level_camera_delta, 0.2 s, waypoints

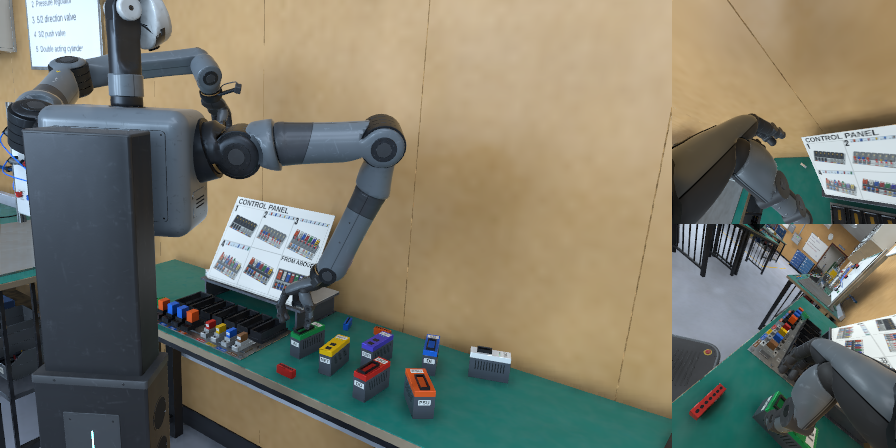R -82 579 1271, -3 100 -1, -86 -2 51, 56, tips 17 10 123, 27 82 125, 6 83 124, -13 40 66. L -344 143 1612, 0 100 0, -4 0 -100, 96, tips 17 13 122, 29 -106 123, 6 -107 125, -18 -107 121. Base. Camera 694, 1 24 97, 100 -4 0

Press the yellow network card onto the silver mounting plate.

R554494484500499498501t500500500i500500500m500500500r500500500 L500500500 B500500500
